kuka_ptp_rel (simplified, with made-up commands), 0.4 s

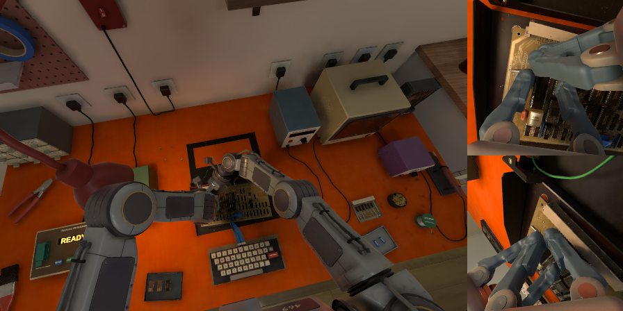R joints 67 -9 25 30 -24 -54 -18, 385 54 25, -34 63 -70, 48 -53 -70, 0. L joints 96 -10 32 97 34 18 10, 356 51 30, 32 -3 -95, -8 -100 1, 24. Torso joints 528. Base. Camera 216 -11 786, 37 -8 -93, -20 -98 0

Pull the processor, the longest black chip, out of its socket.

R: PTP_REL {A1 5.64, A2 0.96, A3 -2.28, A4 9.39, A5 -2.37, A6 4.92, A7 2.05}
L: PTP_REL {A1 0.00, A2 0.01, A3 0.01, A4 0.11, A5 0.02, A6 0.07, A7 0.06}
L: GRIP(24.0)
